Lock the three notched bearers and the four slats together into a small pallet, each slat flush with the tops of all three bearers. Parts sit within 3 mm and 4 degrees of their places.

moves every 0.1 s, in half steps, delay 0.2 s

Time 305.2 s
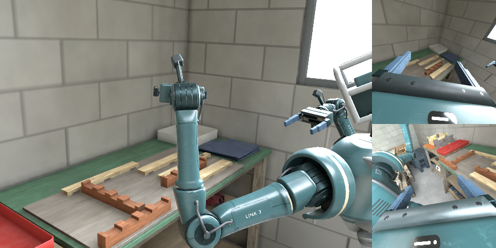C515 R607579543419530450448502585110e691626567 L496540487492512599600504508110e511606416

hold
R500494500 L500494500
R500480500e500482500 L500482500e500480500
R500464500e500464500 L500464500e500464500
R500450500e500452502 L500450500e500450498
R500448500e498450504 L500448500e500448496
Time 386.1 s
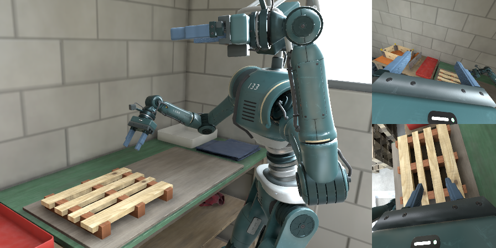C515 R449613567462577448419500559056e529601630 L498501416408512536537504593110e569566398

hold
hold
hold
hold
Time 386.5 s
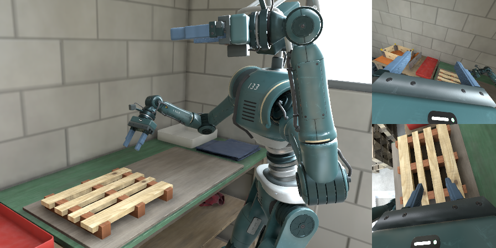C515 R449613567463577448419500559056e529601630 L498501416408513536537504593110e569566398

hold
hold
hold
hold
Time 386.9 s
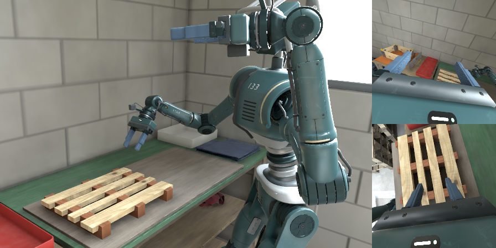C515 R449613567463577448419500559056e529601630 L498501416408513536537504593110e569566398

done
